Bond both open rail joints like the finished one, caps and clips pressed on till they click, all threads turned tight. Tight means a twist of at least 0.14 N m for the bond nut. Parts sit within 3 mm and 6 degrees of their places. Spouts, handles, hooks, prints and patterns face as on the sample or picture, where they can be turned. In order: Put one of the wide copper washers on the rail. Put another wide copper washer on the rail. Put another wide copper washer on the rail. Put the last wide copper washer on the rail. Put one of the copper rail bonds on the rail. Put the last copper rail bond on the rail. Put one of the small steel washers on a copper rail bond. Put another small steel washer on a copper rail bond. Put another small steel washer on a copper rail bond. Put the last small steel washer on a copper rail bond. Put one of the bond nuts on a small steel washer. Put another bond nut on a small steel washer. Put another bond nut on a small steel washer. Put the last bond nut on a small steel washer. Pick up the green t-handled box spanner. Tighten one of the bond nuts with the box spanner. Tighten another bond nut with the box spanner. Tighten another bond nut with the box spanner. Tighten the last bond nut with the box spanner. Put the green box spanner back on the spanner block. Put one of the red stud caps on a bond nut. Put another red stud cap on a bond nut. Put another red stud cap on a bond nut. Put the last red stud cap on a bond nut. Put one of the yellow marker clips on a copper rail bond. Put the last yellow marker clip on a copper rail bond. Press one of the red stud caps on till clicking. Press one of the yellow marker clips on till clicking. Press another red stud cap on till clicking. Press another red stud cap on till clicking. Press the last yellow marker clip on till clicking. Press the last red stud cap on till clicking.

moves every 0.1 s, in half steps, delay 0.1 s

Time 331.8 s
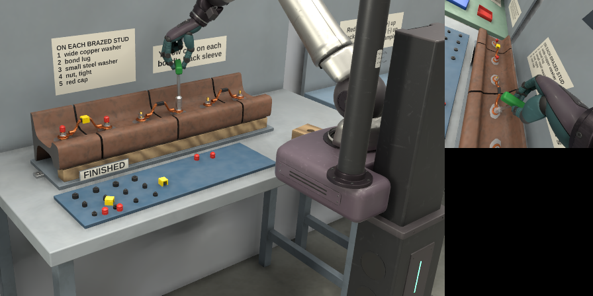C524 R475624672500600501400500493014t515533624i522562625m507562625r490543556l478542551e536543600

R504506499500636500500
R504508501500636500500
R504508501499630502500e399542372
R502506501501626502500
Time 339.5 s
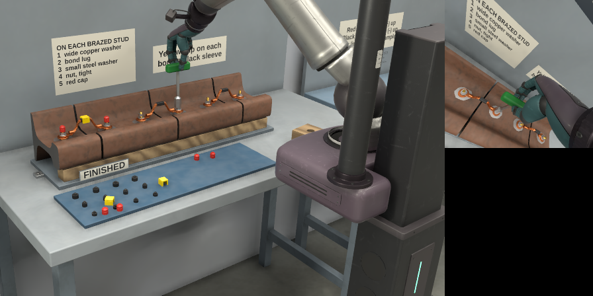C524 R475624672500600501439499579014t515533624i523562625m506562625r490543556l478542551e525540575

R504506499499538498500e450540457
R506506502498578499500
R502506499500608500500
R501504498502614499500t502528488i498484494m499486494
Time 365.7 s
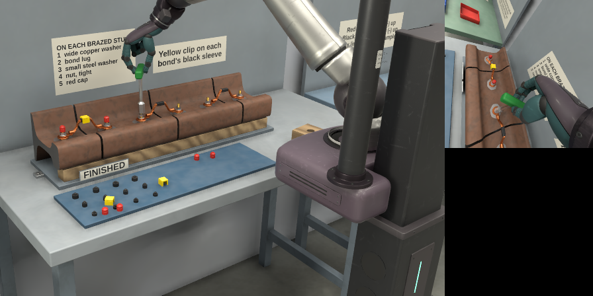C524 R449622651502600501400502495014t515532624i524560625m507562625r490543556l478542551e525543584

R506514500497474503500t503527489i497487495
R504512499498546501500
R502506501499600502500
R502506501500632500500t504528488i498486494e482460381
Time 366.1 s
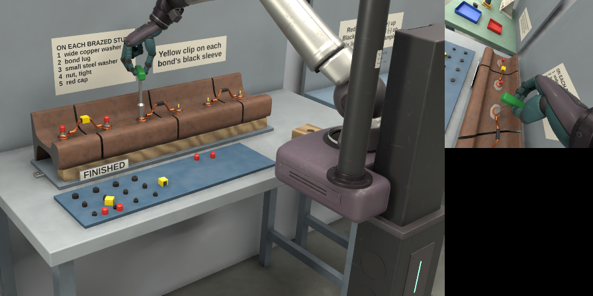C524 R449623651501600500401501484014t515532624i523561625m507562625r490543556l478542551e525547592

R505506504500640500500
R505506505500636500500t504530487i498485494
R505506505502630501500t504531486i498484494m499485493e421556359
R505506505502626501500t504532485
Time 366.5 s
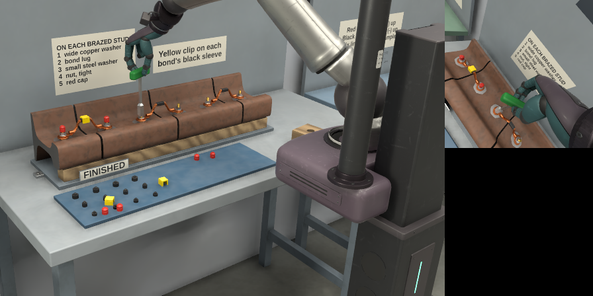C524 R449623652501600499418501557014t515532624i524561624m507562624r490543556l478542551e521543572

R503504503504624501500i497484494
R502504501504626501500t504532486m498485493e410642414
R504502501504632499500
R504498499502618499500
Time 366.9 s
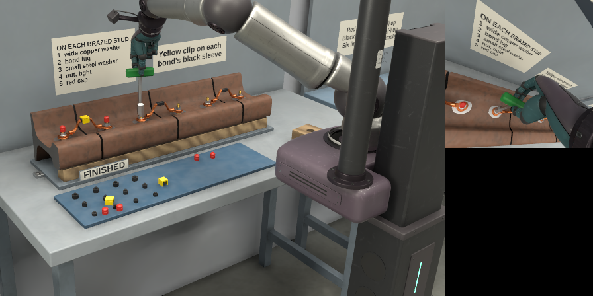C524 R450623652500600499475501597014t515532624i524561625m507562625r490543556l478542551e507559553

R504490499502580499500
R504486499502520499500t503530487i498485494
R504484499502452501500e518458486
R503488497500402500500t503529487m499486493e543408489
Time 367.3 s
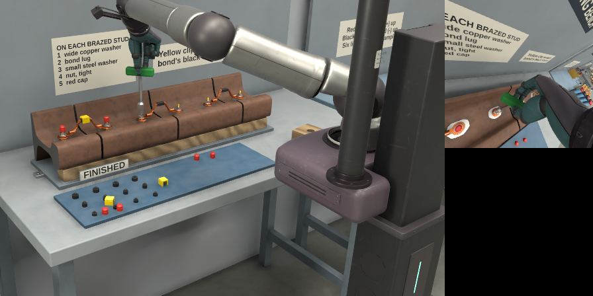C524 R449622653501600500513500599014t515532624i524561625m507562625r490543556l478542551e500573552

R503494497500378500500
R502498499500374500500t503529488i497486495m498486494
R502500499500374500500m498486494
R501496496501374502500e592400623
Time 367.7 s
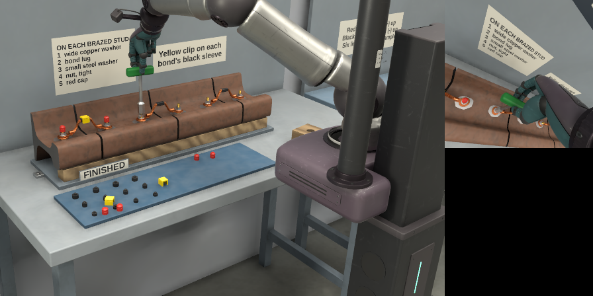C524 R450622652502600499449502586014t515532624i524561625m506562625r490543556l478542551e509555554

R501492496501368502500t503528488
R501490496501362504500e566472641
R501488498499356504500e543510643
R502490499498356506500e519544638
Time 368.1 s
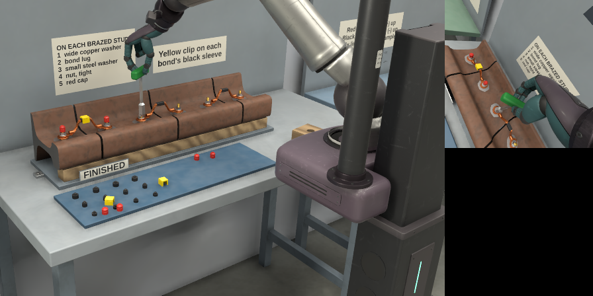C524 R449623651503600500404503528014t515532624i524561625m506562625r490543556l478542551e522542575

R506498500499386504500
R506510500
R506512500498504501500
R502510501498570501500
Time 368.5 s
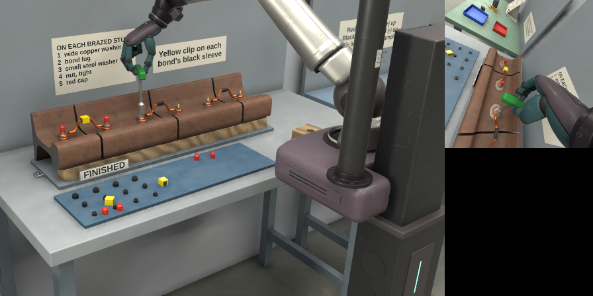C524 R449623651501600501405501470014t515532624i524561625m506562625r490543556l478542551e525548593

R502506501499616502500e493456398
R504506501500638500500
R505506504500640500500
R505506505500634500500e432534358
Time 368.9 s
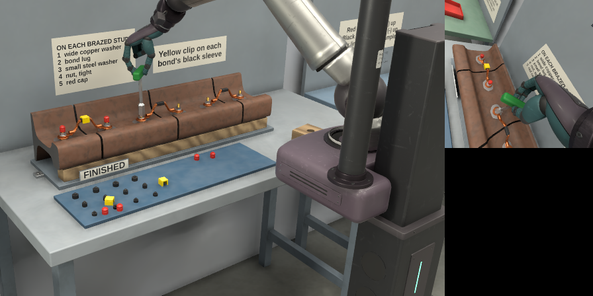C524 R449623651501600500405501530014t515532624i524561625m506562625r490543556l478542551e524543581

R503506505502628501500
R503504503504626501500
R502504501504624501500
R502504501504628501500
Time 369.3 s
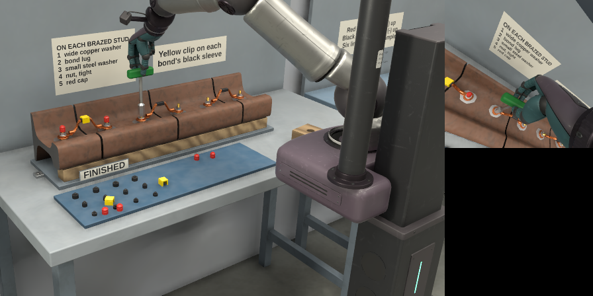C524 R450623652501600499449501586014t515532624i524561625m506562625r490543556l478542551e512550559

R504504501502632499500e425648477
R504504501504604499500
R504504499504562499500
R504504499502526499500
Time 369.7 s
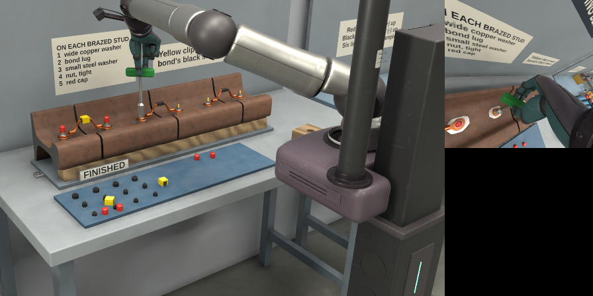C524 R449623652500600500512500599014t515532624i524561625m506562625r490543556l478542551e500572551

hold
hold
hold
R502494499
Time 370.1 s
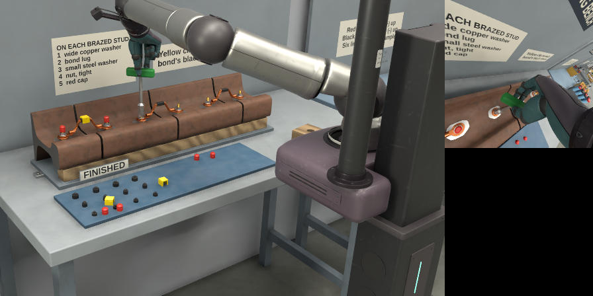C524 R450623652501600500519499598014t515532624i524561625m506562625r490543556l478542551e499575552

R502486499500494500500
R502486501499456502500
R502486499499414502500t502528488i497485494
R503492497499384502500e559382504
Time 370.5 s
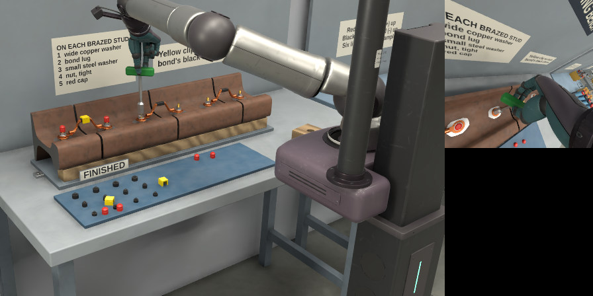C524 R449622652501600500506500600014t515532624i524561625m506562625r490543556l478542551e500573552

R505496497500374500500
R502498499502374501500
R502496499501376502500
R501494496501376502500e587418628
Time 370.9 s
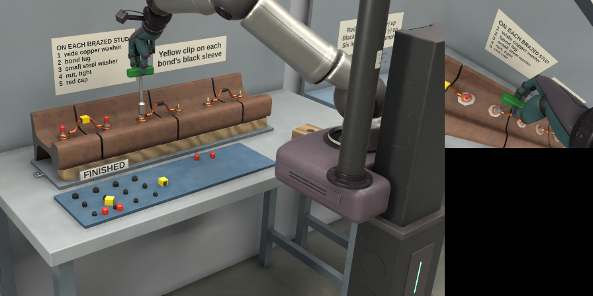C524 R450623652502600499440502580014t514532624i523561625m505562625r490543556l478542551e511552557

R501490496501370502500
R501490496501362504500e550494639
R503490497499356504500e530530639
R504494499497368503500e509554625
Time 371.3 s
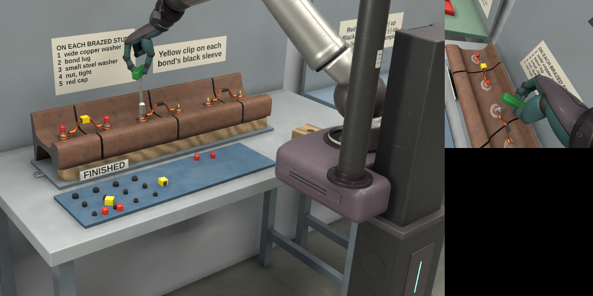C524 R449622651502600501402502518014t514532624i523561625m505562625r490543556l478542551e523542578

R506504500497408503500
R506512502497466503500
R504512501499538502500
R502506501499596502500
